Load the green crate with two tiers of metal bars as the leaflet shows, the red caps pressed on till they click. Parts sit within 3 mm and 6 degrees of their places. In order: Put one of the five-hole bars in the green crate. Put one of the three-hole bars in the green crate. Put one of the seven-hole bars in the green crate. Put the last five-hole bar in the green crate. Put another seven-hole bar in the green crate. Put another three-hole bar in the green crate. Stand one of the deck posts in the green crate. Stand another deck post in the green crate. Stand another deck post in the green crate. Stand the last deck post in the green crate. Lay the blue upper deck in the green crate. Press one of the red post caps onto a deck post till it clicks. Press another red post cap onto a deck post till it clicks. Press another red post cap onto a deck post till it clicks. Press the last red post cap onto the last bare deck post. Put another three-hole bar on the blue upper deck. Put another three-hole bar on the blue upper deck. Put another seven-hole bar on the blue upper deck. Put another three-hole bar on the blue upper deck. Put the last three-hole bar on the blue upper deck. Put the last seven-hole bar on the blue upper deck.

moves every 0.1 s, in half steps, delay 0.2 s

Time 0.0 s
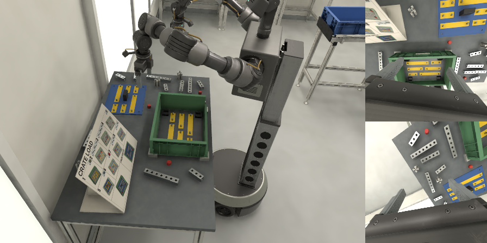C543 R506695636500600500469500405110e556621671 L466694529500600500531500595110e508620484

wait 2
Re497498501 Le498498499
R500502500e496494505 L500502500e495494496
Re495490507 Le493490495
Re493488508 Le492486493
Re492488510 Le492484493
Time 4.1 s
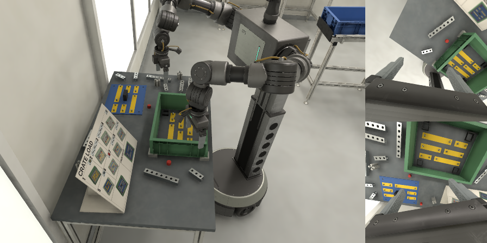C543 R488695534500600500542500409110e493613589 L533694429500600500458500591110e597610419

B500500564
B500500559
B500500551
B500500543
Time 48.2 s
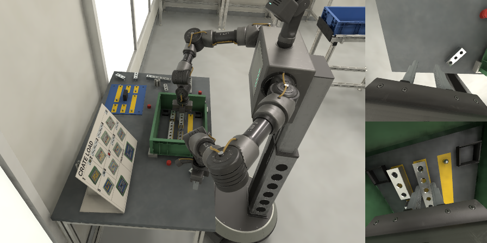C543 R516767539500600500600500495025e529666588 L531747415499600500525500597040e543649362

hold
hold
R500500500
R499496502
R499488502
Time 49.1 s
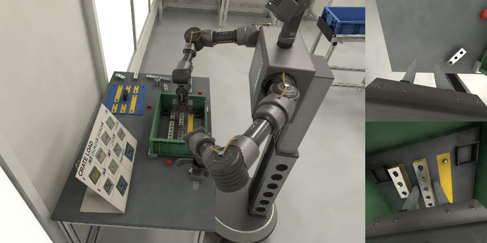C543 R516764539500600500600500496039e529662590 L531747415499600500525500597040e543649362

R501432530500470500500
R499436539501466498500
R500442541501462498500
R500446543500460500500
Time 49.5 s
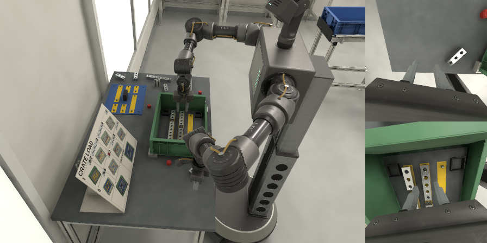C543 R516750544499600500599501513039e529650597 L531747415499600500525500597040e543649362

R502450544500460500500
R500460541500460500500
R500468541501460498500
R500478541501460498500
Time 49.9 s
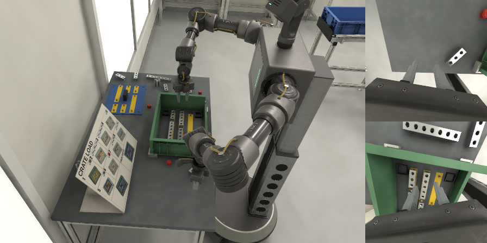C543 R516739553499600500591501541039e533640606 L531747415499600500525500597040e543649362

R500484543500460500500
R500490543500462500500e519480534
R500492543500460500503e517480526
R500494541500460500500
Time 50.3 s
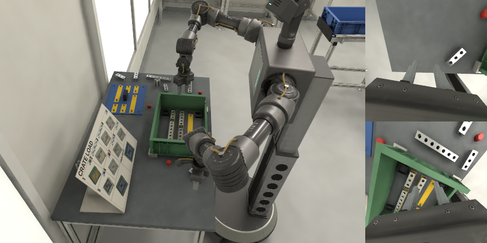C543 R516735561500600500578500563039e536637611 L531748415499600500525500597040e543649362

R500496541500462500500
R500498543500462500500
R500502543502460501500
R500508541500462500500
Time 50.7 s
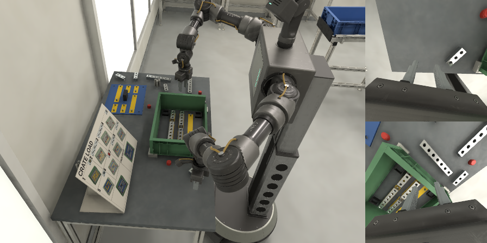C543 R516733570500600500556500583042e540634617 L531748415499600500525500597040e543649362

R499516539500464500500
R501532535500468500500
R500548526500474500500
R499570523500478500500
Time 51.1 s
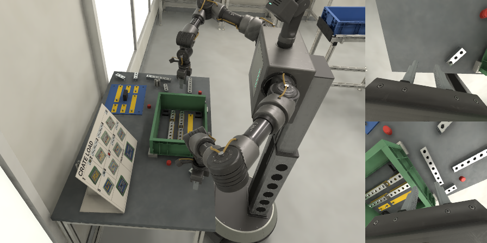C543 R516736579500600500528500596042e544635624 L531747415499600500525500597040e543649362

R500588522500480500500e500570506
R501590520500484500500e504574506
R502576516499488502500
R502552512501490503500
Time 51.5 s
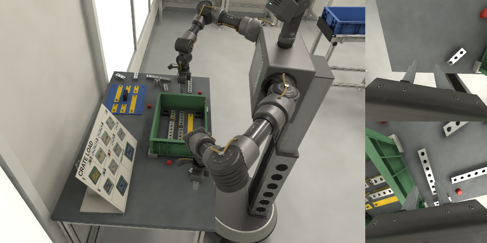C543 R516749584500600500514500599042e544644625 L531747415499600500525500597040e543649362

R502530505
R500514500
hold
R498500499500500500500
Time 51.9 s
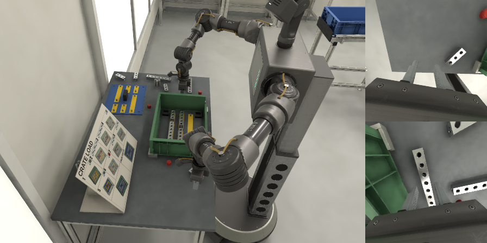C543 R517761586500600500507500600042e545653625 L531747415499600500525500597040e543649362

hold
hold
R500506500
R500514500
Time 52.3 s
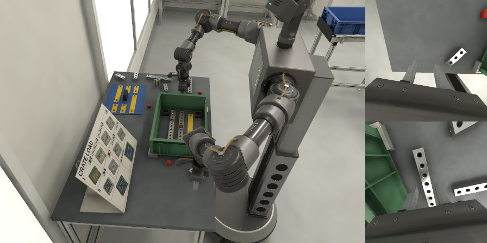C543 R516762586500600500507500600042e545654624 L531747415499600500525500597040e543649362

R502528501
R501536503
R499532502500498500500
R499520502
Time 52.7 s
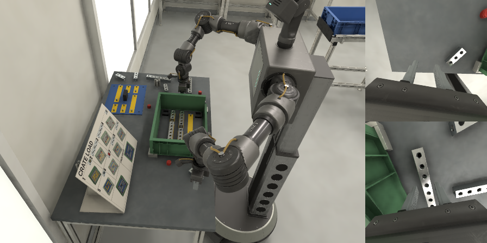C543 R516765586500600500507500600042e544656624 L531747415499600500525500597040e543649362

R502510501
hold
R500500500
R498500499500500500460
